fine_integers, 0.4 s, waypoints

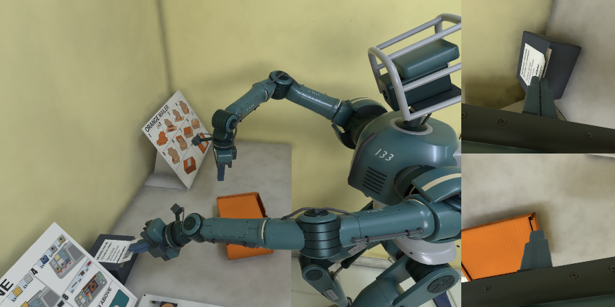R 546 -127 147, 9 1 -100, 9 -100 0, 0. L 796 107 92, 87 -16 -47, -46 8 -88, 0. Base. Camera 559 673 742, -5 -85 -53, -100 7 -2
54572,-12735,14675,-31312,-1453,-1423,0,79641,10722,9194,-14366,17196,-10357,0,0,0,0

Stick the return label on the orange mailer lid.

54603,-12706,14698,-31312,-1451,-1429,3,79681,10627,10812,-14419,17296,-10233,0,-14,4,-4
